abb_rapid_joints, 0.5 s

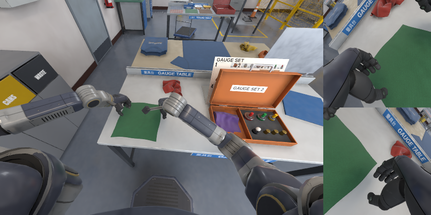R joints 11 45 -64 102 17 -92 45, 463 31 94, 0 -1 -100, 96 29 0, 36, tips 16 23 124, 21 74 125, 4 74 125, -12 77 122, -27 79 109. L joints 72 89 -105 111 66 -44 30, 468 247 94, -2 0 -100, -94 33 2, 43, tips 15 -18 125, 21 -76 126, 4 -76 126, -13 -77 121, -28 -79 109. Torso joints 552. Base. Head 5 52. Camera 108 8 606, 61 5 -79, 9 -100 0
T_ROB_R: MoveAbsJ [10.9,45.1,-64.4,102.5,16.9,-92.3,45.3], vmax, fine, tool0;
T_ROB_R: g_MoveTo 36.2;
T_ROB_R: Set_thumb [15.6,23.1,123.7];
T_ROB_R: Set_index [20.9,74.4,125.3];
T_ROB_R: Set_middle [4.1,74.3,124.7];
T_ROB_R: Set_ring [-12.3,77.1,121.9];
T_ROB_R: Set_little [-27.4,79.0,109.2];
T_ROB_L: MoveAbsJ [71.7,88.6,-104.7,111.0,65.9,-43.7,29.8], vmax, fine, tool0;
T_ROB_L: g_MoveTo 43.5;
T_ROB_L: Set_thumb [14.8,-17.6,124.8];
T_ROB_L: Set_index [21.2,-76.2,125.7];
T_ROB_L: Set_middle [4.1,-76.0,125.6];
T_ROB_L: Set_ring [-12.9,-76.5,121.4];
T_ROB_L: Set_little [-27.8,-78.6,109.2];
Set_torso [552.2];
Set_base [0.0,0.0,0.0];
Set_head [5.0,52.0];

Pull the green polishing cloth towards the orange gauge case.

T_ROB_R: MoveAbsJ [4.4,43.6,-65.4,94.3,12.7,-86.3,49.2], vmax, fine, tool0;
T_ROB_R: g_MoveTo 44.0;
T_ROB_R: Set_thumb [15.1,17.8,124.6];
T_ROB_R: Set_index [20.9,75.7,125.9];
T_ROB_R: Set_middle [4.1,76.3,124.4];
T_ROB_R: Set_little [-27.3,78.9,109.2];
T_ROB_L: MoveAbsJ [74.1,83.7,-109.5,106.5,62.9,-39.4,25.0], vmax, fine, tool0;
T_ROB_L: g_MoveTo 43.3;
T_ROB_L: Set_thumb [14.8,-17.8,124.8];
T_ROB_L: Set_index [21.2,-76.1,125.7];
T_ROB_L: Set_middle [4.0,-75.9,125.6];
T_ROB_L: Set_ring [-12.9,-76.3,121.4];
T_ROB_L: Set_little [-27.8,-78.4,109.2];
Set_base [0.0,0.1,0.0];
